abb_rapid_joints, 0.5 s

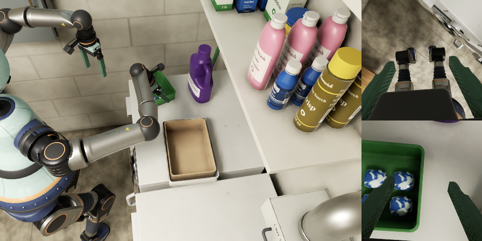R joints 91 35 -91 86 -118 82 79, 601 -229 81, 44 -21 -87, -44 -90 0, 80. L joints 127 2 -98 70 -53 97 -112, 409 -33 275, 0 0 -100, 0 -100 0, 80. Torso joints 306. Camera -97 -762 1093, 50 30 -81, 57 -82 4
T_ROB_R: MoveAbsJ [90.5,35.4,-91.4,85.6,-118.3,82.1,78.5], vmax, fine, tool0;
T_ROB_R: g_MoveTo 79.5;
T_ROB_L: MoveAbsJ [126.7,1.8,-97.8,69.8,-53.4,97.0,-112.3], vmax, fine, tool0;
T_ROB_L: g_MoveTo 80.0;
Set_torso [306.4];

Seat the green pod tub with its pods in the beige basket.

T_ROB_R: MoveAbsJ [86.9,35.5,-92.5,85.2,-121.2,78.0,79.3], vmax, fine, tool0;
T_ROB_R: g_MoveTo 39.5;
